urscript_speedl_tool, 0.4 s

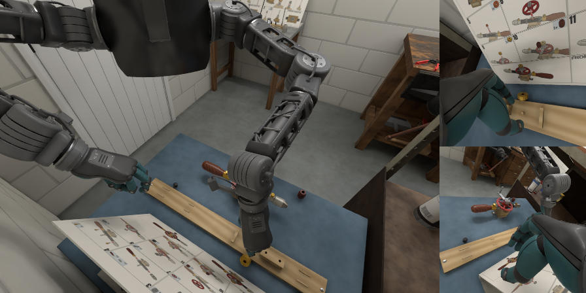R -216 422 256, 0 100 0, 100 0 5, 42, tips 15 18 124, 23 76 125, 6 76 125, -10 40 66. L 80 536 175, 6 97 23, -16 -21 96, 22, tips 15 -21 124, 15 -71 125, 6 -44 74, -10 -40 66. Base. Camera 614, 1 73 68, 100 -1 0

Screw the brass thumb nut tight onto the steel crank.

speedl(in_tool([0.000, 0.000, 0.000, 0.00, 0.00, 0.00]), a=5) # right
rq_move(142) # right
set_thumb([0.000, 0.000, 0.000]) # right
set_index([0.000, 0.000, 0.000]) # right
set_middle([0.000, 0.000, 0.000]) # right
set_ring([0.000, 0.000, 0.000]) # right
speedl(in_tool([0.027, -0.092, 0.012, -0.26, -0.04, -0.83]), a=5) # left
rq_move(193) # left
set_thumb([0.000, 0.003, 0.002]) # left
set_index([0.000, -0.005, 0.001]) # left
set_middle([0.000, 0.000, 0.000]) # left
set_ring([0.000, 0.000, 0.000]) # left
set_base([0.000, 0.000, 0.000])
